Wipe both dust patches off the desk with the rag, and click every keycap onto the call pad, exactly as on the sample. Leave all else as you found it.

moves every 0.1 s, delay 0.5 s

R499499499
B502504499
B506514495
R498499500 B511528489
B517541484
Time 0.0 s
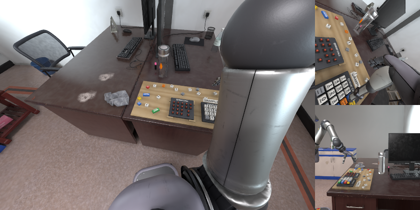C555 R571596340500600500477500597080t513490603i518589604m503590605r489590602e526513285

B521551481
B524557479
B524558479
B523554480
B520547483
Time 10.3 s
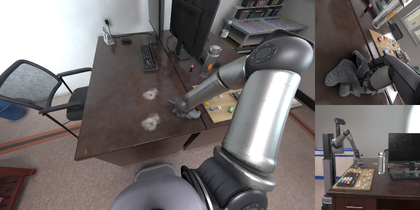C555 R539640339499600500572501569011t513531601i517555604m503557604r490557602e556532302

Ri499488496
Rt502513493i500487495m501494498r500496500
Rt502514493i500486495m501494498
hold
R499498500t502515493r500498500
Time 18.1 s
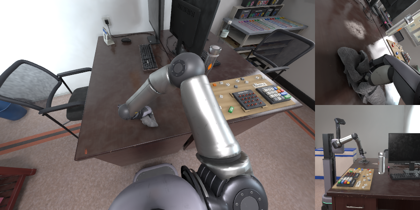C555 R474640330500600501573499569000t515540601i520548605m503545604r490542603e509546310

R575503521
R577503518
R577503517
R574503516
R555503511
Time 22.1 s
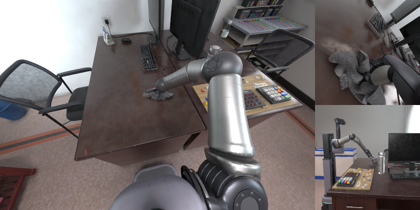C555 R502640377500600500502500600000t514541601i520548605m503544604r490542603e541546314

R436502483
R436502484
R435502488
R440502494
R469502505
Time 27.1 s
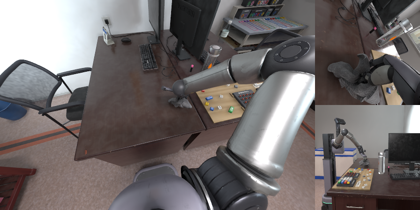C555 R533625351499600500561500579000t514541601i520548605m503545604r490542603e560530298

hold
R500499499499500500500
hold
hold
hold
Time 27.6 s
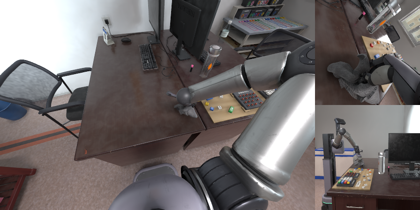C555 R539625339500600500572500569000t514541601i520548605m503545604r490542603e566528293

R499514500
R499528500
R499537500
R499536500
R499525499
hold
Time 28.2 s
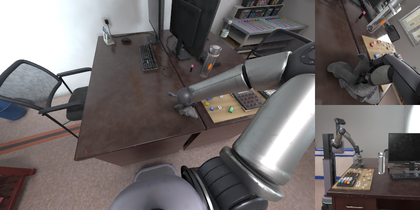C555 R539625339500600500572500569000t514541601i520548605m503545604r490542603e566528293

hold
hold
hold
hold
R500500500t501513493i497488495m500496498r500502500
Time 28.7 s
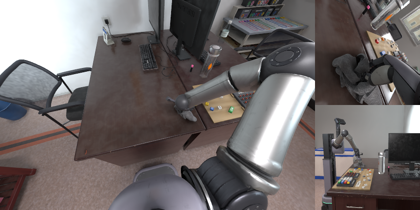C555 R539637339500600499572500569000t514541601i520548605m503544604r490542603e562534300

Rt499496500i498501499m500508500r499513501
Rt498475503i499517500m500520501r500523501
Rt499467504i499522500m500524501r500524499
R499499499t499471502i498519500m500518500
R499498499t500486500i498509500m500509500r500509499
R499495499
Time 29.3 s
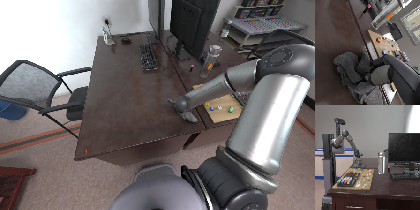C555 R539638339500600500572500569000t514541601i520549605m503546604r489546603e562535301

R499491499t500499500
R499480500
R499468500
R499452500e513476470
R499441499
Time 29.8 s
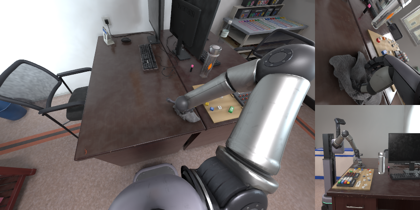C555 R539638339500600500572500569050t513508604i517571605m503570605r489571602e562535301

R499438498
R499443498
R499460499500500500500
hold
hold
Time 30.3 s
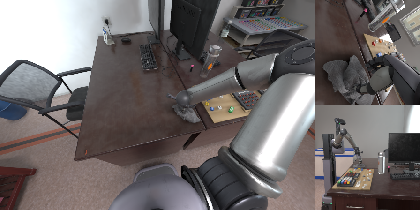C555 R539625339500600500572500569050t513508604i517571605m503571605r489571602e566528293

R499497500
hold
hold
hold
Rt500498500i500502500m500496499r500499500
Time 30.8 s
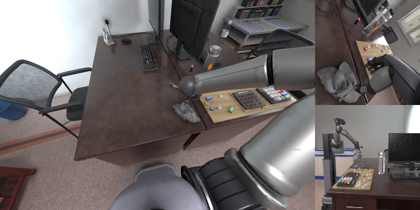C555 R539611339500600500572500569050t513508604i517571605m503571605r489571602e569522283

Rt500493501i498508501m500484491r501487496
Rt500486500i497514499m501469473r501468480
Rt500485499i496514498m502472466r502466464
Rt500489498m501485469r504479463
Rm501496483
hold
Rm500500497r500500495
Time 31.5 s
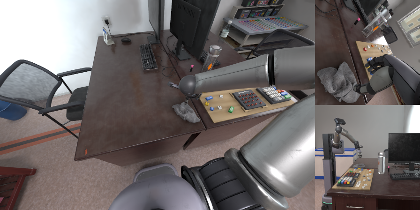C555 R539610339500600500572500569052t512503605i516577606m503559599r489562600e569522283

Rm500500499r500500496
B500499500
B500495500
B500488500
B501478500
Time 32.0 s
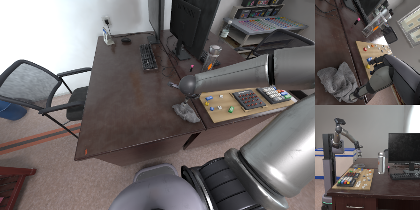C555 R539610339500600500572500569060t512490603i513589604m505537563r492533559e569522283

B501469501
B501461501
B501455501
B502448500
B502442500
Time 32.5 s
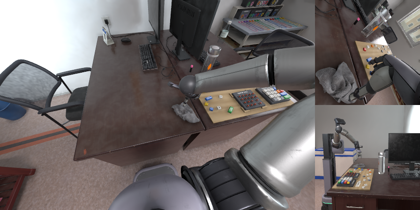C555 R539610339500600500572500569060t512489603i513589604m505537563r492533556e570522283

B502436501
B502432501
B503429501
B503427501
B502426501
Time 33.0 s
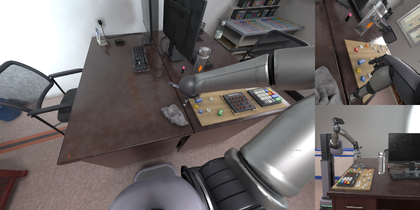C555 R539610339500600500572500569060t512489603i513589604m505537563r492533556e572522284

B502426501
B502427501
R499499499 B503428501
B502432501
B502436501
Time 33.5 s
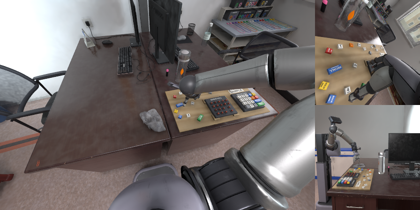C555 R539611339500600500572500569060t512489603i513589604m505537563r492533556e573522284

B502441501
B502447500
B501454500
B501461500
B501469501
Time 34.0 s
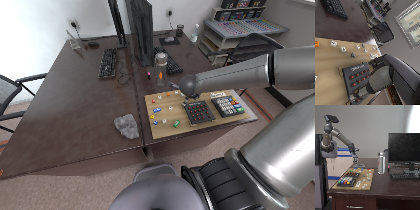C555 R539611339500600500572500569060t512489603i513589604m505537563r492533556e571522283

B501478501
B501486500
hold
hold
hold
